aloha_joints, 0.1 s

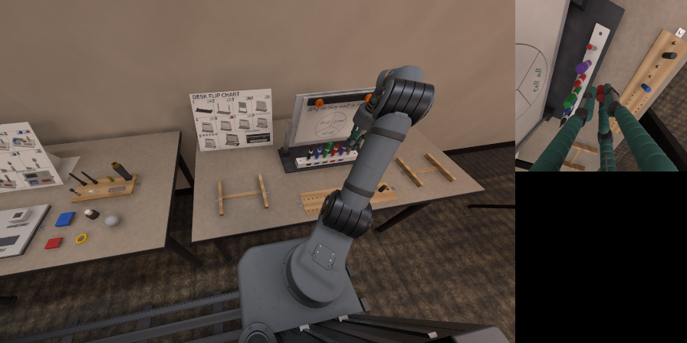R joints 46 -8 31 81 -21 79 142, 505 -356 167, 4 1 -100, -39 -92 -2, 18. Torso joints 688. Base. Camera 13 156 734, 60 -11 -79, -17 -98 0
[0.794, -0.143, 0.537, 1.407, -0.360, 1.384, 2.485, 0.14, 0.688, 0.000, 0.000, 0.000]

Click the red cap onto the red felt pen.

[0.725, -0.124, 0.588, 1.246, -0.408, 1.508, 2.580, 0.00, 0.688, 0.000, 0.000, 0.000]
